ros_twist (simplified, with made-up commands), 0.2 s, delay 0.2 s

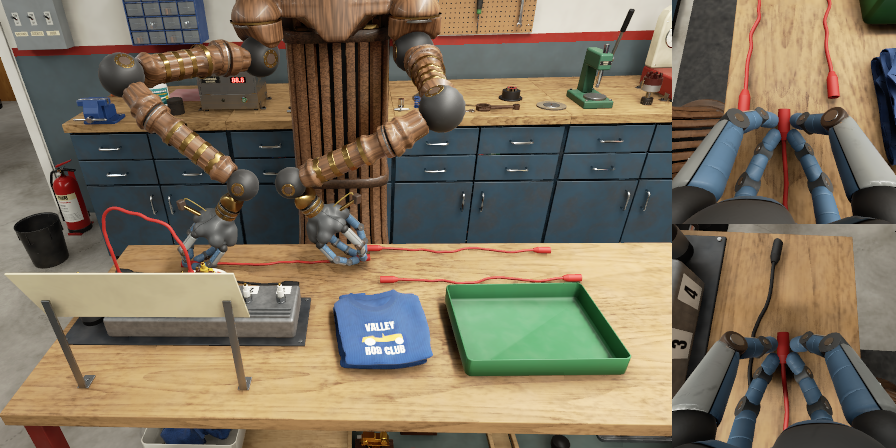R 572 -402 29, 3 -58 -81, -73 55 -42, 17, tips 0 -26 179, 25 0 179, 7 11 175, -15 -7 176. L 556 52 30, 0 59 -81, 71 57 42, 18, tips 0 25 178, 25 1 179, 7 -13 175, -13 6 174. Base. Camera 1666 50 787, -86 -4 -51, -3 100 -3

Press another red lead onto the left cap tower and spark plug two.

right_twist: {linear: {x: 0.000, y: -0.002, z: 0.025}, angular: {x: 0.00, y: 0.00, z: 0.00}}
right_gripper: {position: 0.002}
right_thumb: {thumb_x: 0.000, thumb_y: 0.000, thumb_z: 0.000}
right_index: {index_x: 0.000, index_y: 0.000, index_z: 0.000}
right_middle: {middle_x: 0.000, middle_y: 0.000, middle_z: 0.000}
right_ring: {ring_x: 0.000, ring_y: 0.000, ring_z: 0.000}
left_twist: {linear: {x: 0.002, y: -0.003, z: 0.024}, angular: {x: -0.01, y: -0.02, z: 0.00}}
left_gripper: {position: 0.003}
left_thumb: {thumb_x: 0.000, thumb_y: 0.000, thumb_z: 0.000}
left_index: {index_x: 0.000, index_y: 0.000, index_z: 0.000}
left_middle: {middle_x: 0.000, middle_y: 0.000, middle_z: 0.000}
left_ring: {ring_x: 0.000, ring_y: 0.000, ring_z: 0.000}
cmd_vel: {linear: {x: 0.000, y: 0.000}, angular: {z: 0.00}}
